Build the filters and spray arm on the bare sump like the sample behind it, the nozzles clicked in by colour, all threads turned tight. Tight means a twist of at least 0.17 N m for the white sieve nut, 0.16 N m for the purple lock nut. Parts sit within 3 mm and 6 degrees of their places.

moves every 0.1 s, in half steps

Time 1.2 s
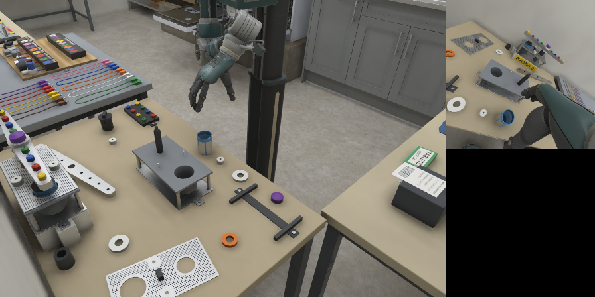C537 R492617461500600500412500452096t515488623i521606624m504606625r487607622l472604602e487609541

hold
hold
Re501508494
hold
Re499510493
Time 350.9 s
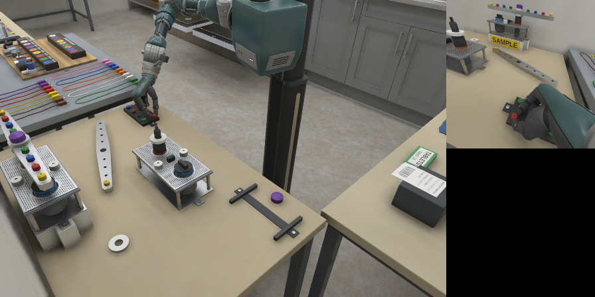C537 R431655512530589466425500434004t515530624i516554626m506544566r490540559l479540553e446586622

R500482497511502507500t500508498i501492497m500500497l500501498
R495484494520506515500t500505499i501495498m500501499r499502499l500501499
R489490493525508521500m500501501r499501501l500500501
R487496493527508522500m500500503r500500502
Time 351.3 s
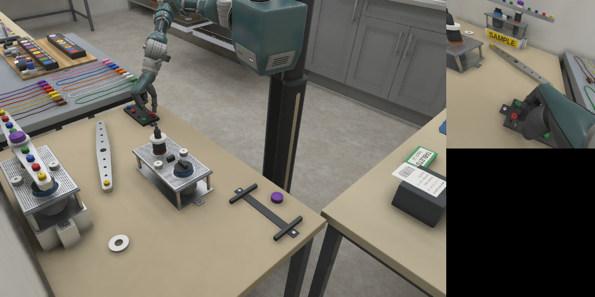C537 R430653511521595476422501437004t515530624i516554626m506544565r490542557l478541552e444586619

R487498493529508523500t501505499l501499502
R488498492529508523500
R487498493530508522500
R487498493530508522500
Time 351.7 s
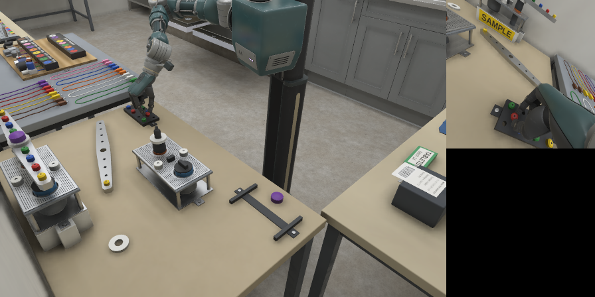C537 R426652511505600495419501442004t515530625i516554626m506544567r490541559l479540554e436586609

R487500493532510521500e460494434
R487500493532510521500e463494427
R484500492532510521500e466494425
R487502493531508519500
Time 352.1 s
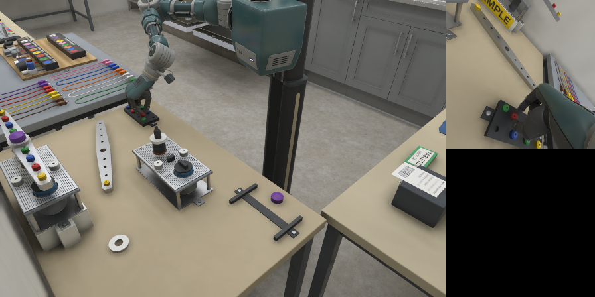C537 R422652510490598517415501448004t515530625i516554626m506544567r490541559l479540554e429585594

R488506494525506516500
R492508496520506512500i500496499m500500501r500500501l500500501
R497508500
R502504499505500503500
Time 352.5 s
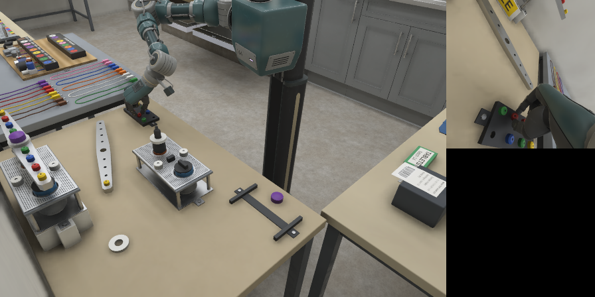C537 R419654510483594531412500452004t515530624i516555626m506544568r490541560l479540554e425586584

hold
R503502498500500500500t502507498i501494498
R502502499498500497500t502508498i501492498m500500499r500500499l500500499
R500502503490500490500t502509498i501492497m500500498r499501498l500501498
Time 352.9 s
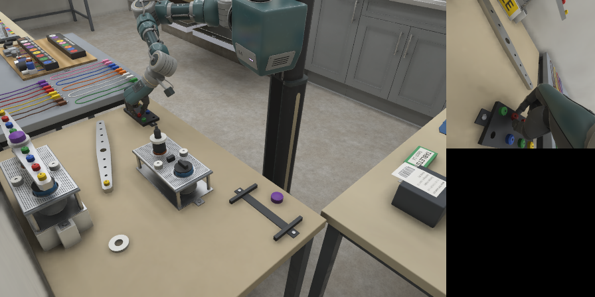C537 R419654510483593531413500451004t514530624i516555626m506544568r490541560l478540555e425586584

R498502507482500484500i502491497m500500497
R499502508477500480500t503509498m500500497r500501498l500501498
R498500507475500479500r500501498
R498502507475500479500m500501498r500501498l500500498
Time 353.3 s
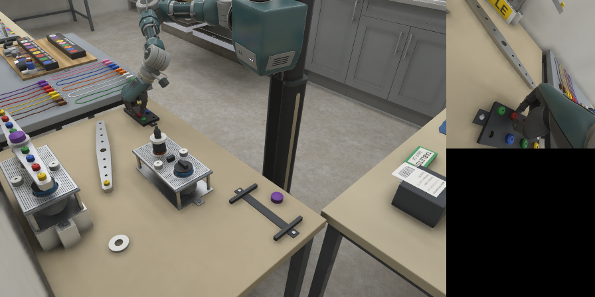C537 R418654511495598518413504451004t515530624i517554626m506544564r490542558l478541552e429586595

R498502507474500480500
R498502507474500480500i501492498
R497502505475500479500i501492497e526492548
R497504505475500479500t502508498
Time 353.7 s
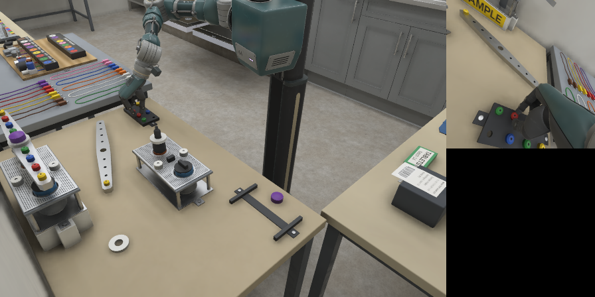C537 R418654512510600500414509450004t515531624i517555626m506545563r490543556l478541551e434586606

R497504505474502480500t501504499i500494498m500500501r500499501l501500501
R498504507474502480500i500495498m500499503r500499502l501499502
R495504507477500480500r500499503l501499503
R497502502486500488500m500499503
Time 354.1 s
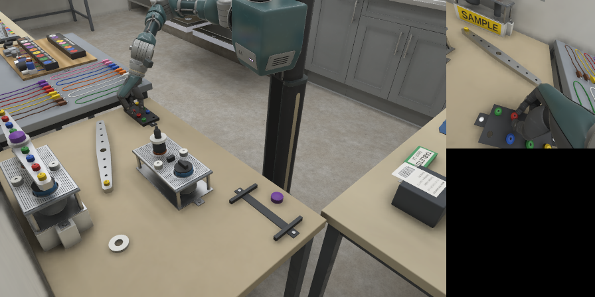C537 R417655512524595483415512448004t516530624i516554626m506544566r490542558l479540553e439586613

hold
hold
R503502500
R503504500
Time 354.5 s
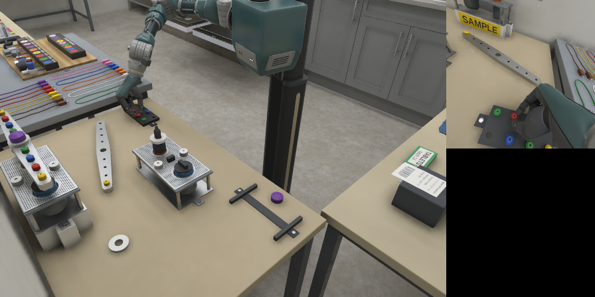C537 R417655512526595481415513448004t516529624i516554625m506544567r490542559l479540554e440586614

hold
Rt501507499r500499501l500500501
Rt501508498i501495499r500499500
Rt501509498m500500499r500500499l500500499
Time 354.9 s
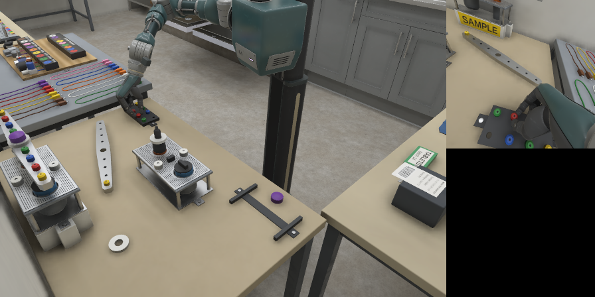C537 R417655512526595481415512448004t516529625i516553626m506544567r490541560l478540554e440586614

Rt501507498
Rt500502499i500499499r500501500l500500499
R503504500t500499500i500501500m500500501r500500501l500500501
Rt500499500i499502500m500500501
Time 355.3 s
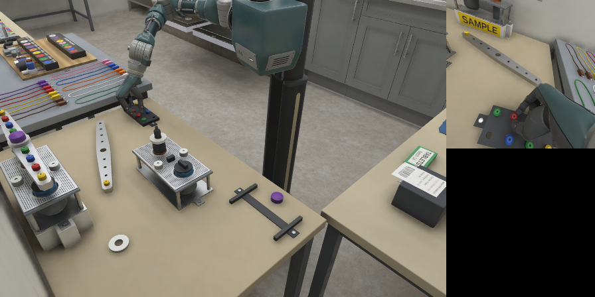C537 R417655512526595481415512448006t515528625i517553625m506544567r490542560l478540554e440586614

Rt500498500i499503500
Rt500498500i499504500
Rt500495500i499510500m500500501r500500501l500500501
Rt500495500i498516500m500499503r500500502l501499502
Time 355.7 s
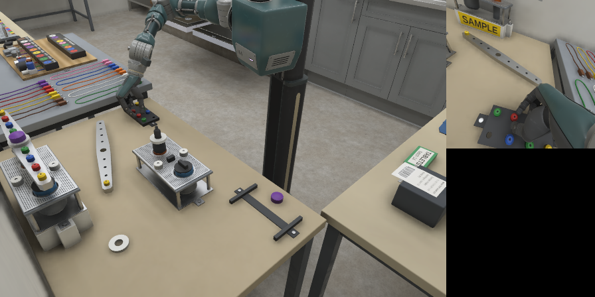C537 R417655512526595481415512448011t515524625i516556624m506544568r490542561l478540555e440586614

Rt500498500i498518500m500500505l501498503
Rt500501500i498517501m500500505r500500502l501499503
R502500499500500500500t500504500i500505501m500500502r500500502
Ri500497501m500500502r500500502l500500502
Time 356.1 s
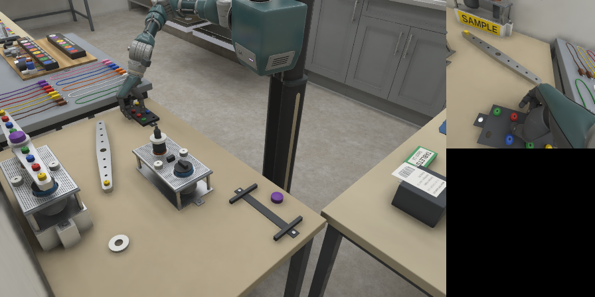C537 R417656513526595481415513448018t515525625i515573625m506543573r490542563l479539558e440586614

Ri501494501r500500502
Ri500495500
R503494500r500499501
R503482500r500499501
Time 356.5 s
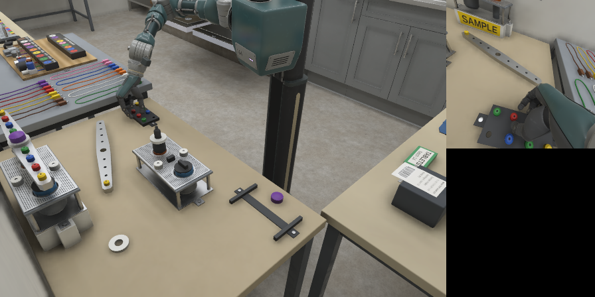C537 R417655513526595481415513448014t515526625i515567626m507543574r490541565l478539559e440586614

R503472498
R503478498
hold
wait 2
Rt500499500i500502500m500500501
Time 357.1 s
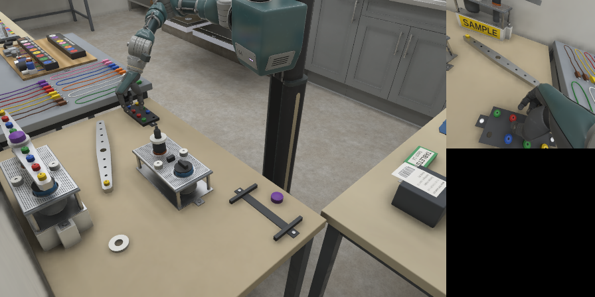C537 R417651513526595481415513448014t515526625i515567626m507543574r490541566l478539559e440585615

Rt499491501i501511502m499501512
Rt499478502i503524502m498512533
Rt500468499i506532499m497541547
Rt501470497i505526497m500560538
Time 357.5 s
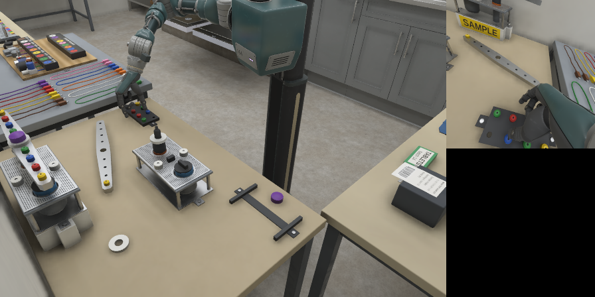C537 R417652513526595481415513448050t514507627i518590628m505554607r490541566l478539559e440585615

Ri506516497m502550519
Rm503529503
hold
hold
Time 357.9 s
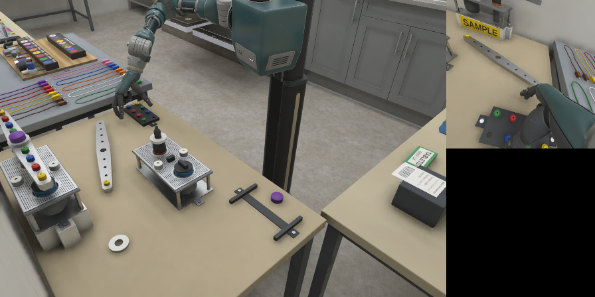C537 R417652513526595481415513448096t515488623i523604625m507606626r490541566l478539559e440585615

R502490499502504503500t500505501i500494500m500494499
R504482499505508506500t500511502i500489501m500488500
R509484495509514511500t500513501i500488500m500488500
R512492496514520514500t499513500i500489500m500488500
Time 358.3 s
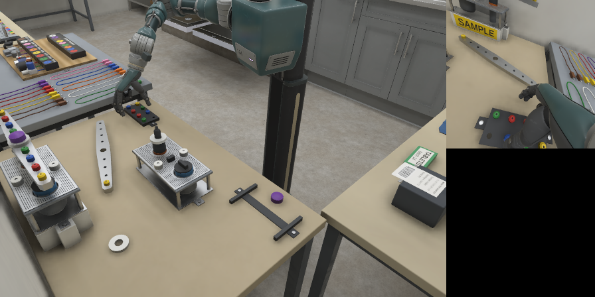C537 R417649513521596483412511453082t516498625i523594626m507596625r490541566l478539559e440585614

R513498494518524516500t499510500i500489500m500488500
R512498493518526516500t500511500i500488500m500488500
R512498493518526516500t500513500i500489500m500488500
R512500493520524515500i500489500m500488500
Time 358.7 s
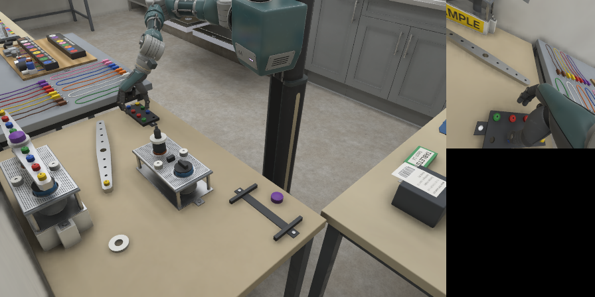C537 R418649512508599492404505471054t515511625i523580626m507582625r490541566l478539559e434586605

R511506494517520512500t500510500i500488500m500488500e472500446
R508510497512514508500t500509500i500493500m500489500
R504506499507508505500t500509500i500494500m500495500
Rt500501500
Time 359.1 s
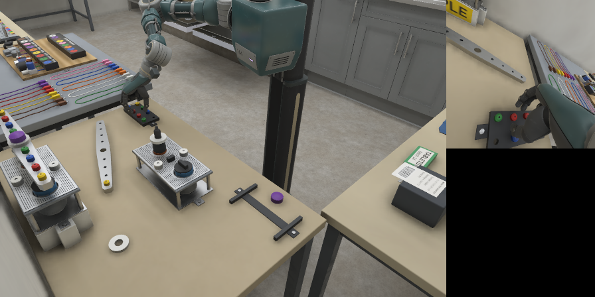C537 R419650512501600500402501482031t515523625i523569626m507568625r490541566l478539559e430586597

Rt501509497i500492498m500494498r500500499l500501499
Rt500503500i500499500m500498500r500500501l500500501
R503502498t501510498i500496499m500496499r500500499l501500500
R503514498t500497501i500502501m500501501r500500501l501500501
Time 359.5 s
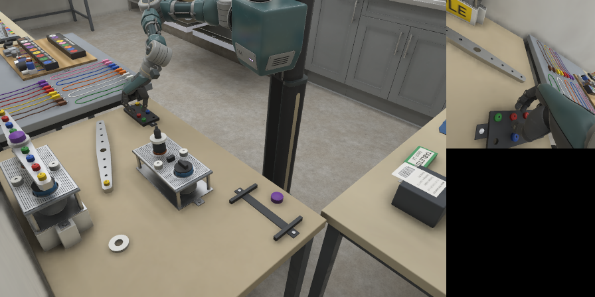C537 R419651512501600500402501482021t515529624i523565625m507565625r490540566l478539559e430586597

R503526500t500498500i500502500m500501500
R503528500t499496501m500502501
R503522500
R503512500
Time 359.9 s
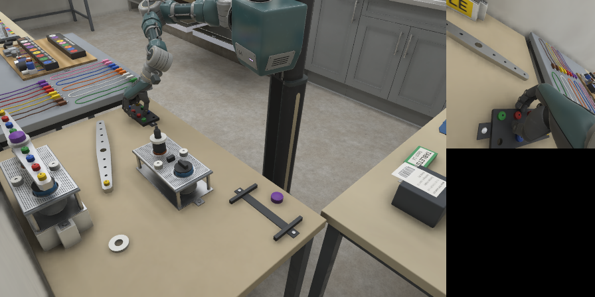C537 R419655511500600500402500482025t515527624i523567625m506566625r490541566l479539560e430589596

hold
hold
Rt500505500i500496500m500496500
Ri500490500
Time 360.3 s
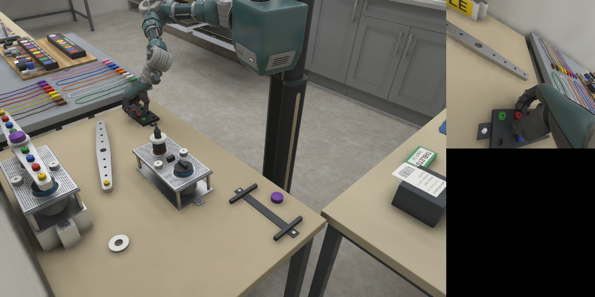C537 R419655511501600500402501482022t515527624i523565625m506564625r490541566l479539560e430589596

Rm500496500
Rt500505500i500495500m500496500
Rt500506500i500501500m500496501
Rm500496500
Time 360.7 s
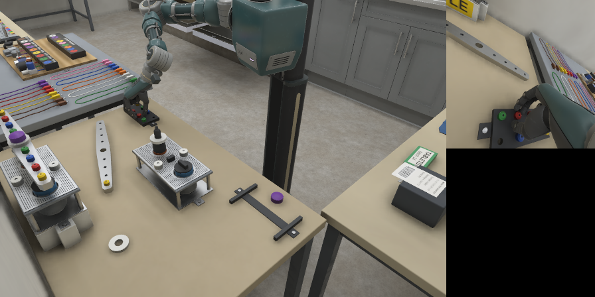C537 R420655511501600500402501482017t515528625i524561626m506560626r490541566l479539560e430589596

Rt500508499
Rt501506498i500496499
Rt501509497i499494498m500497498r500500498l500500498
Rt501511497i499493498m500496498r500500497l500500497
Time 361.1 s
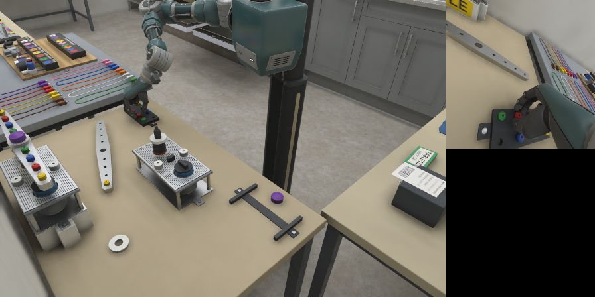C537 R419655511501600500402501482011t515533624i524560625m507558625r490541565l479539559e430589596

Rl501500497
Rr500500497l501500497
Rt500507498i499494498m499496498r500500497
Rl500500498
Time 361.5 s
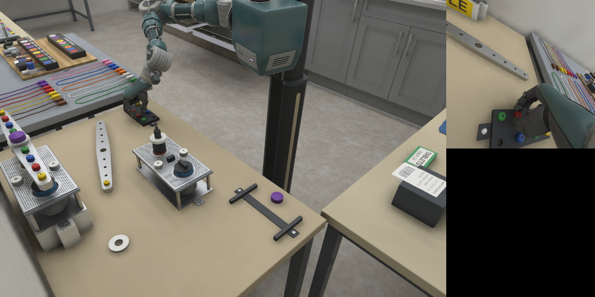C537 R419655511501600500402501482009t515535624i524560625m506558625r490540561l479539555e430589596

Rr500500497l500500498
R506502501
R506492501r500501497l500501498
R505480496
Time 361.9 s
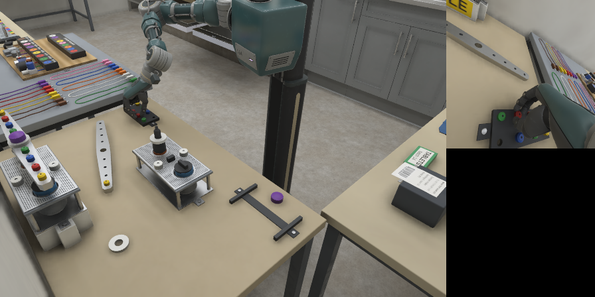C537 R419655511501600500402501482008t516535624i524558625m506558624r490541558l479540553e430589596

R504466489501498502500m500495498r500501498l500501498
R500466464501496502500i499497499r499501498
R495476430500494500500l500501499e477492436
R494486403500492500500r499501499e471492413
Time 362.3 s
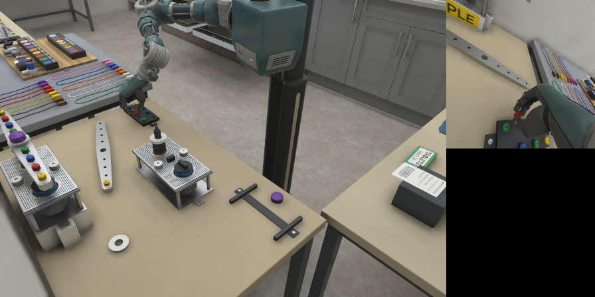C537 R419649504501600500402501480008t515535624i524557625m506558624r490542557l479541551e427587590

R494490393500490500500
R494494393500490500500
R495498394500490500500
R494498393498490501500e494500405
